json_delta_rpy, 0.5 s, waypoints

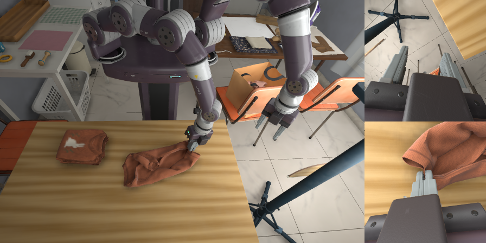R 350 142 841, 6 -20 -98, 28 -94 21, 3. L 372 409 988, 1 0 -100, -71 -70 -1, 60. Base. Camera 759 20 1528, -62 11 -78, 7 99 8

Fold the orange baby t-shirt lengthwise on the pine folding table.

{"right": {"position": {"x": 12.9, "y": -41.7, "z": 38.1}, "rotation": {"roll": 9.6, "pitch": 2.8, "yaw": -0.2}, "grip": 0.01}, "left": {"position": {"x": 0.1, "y": -0.2, "z": -0.1}}}
